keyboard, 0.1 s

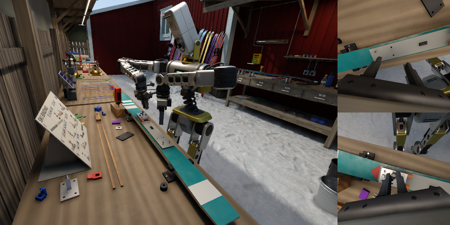R -133 364 1034, 17 96 24, 82 0 -58, 15. L -18 339 780, 0 100 0, 1 0 100, 65. Base. Camera 515, 2 36 93, 100 -6 0

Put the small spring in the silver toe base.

R> a5 f3 k1 q1 j1 x15
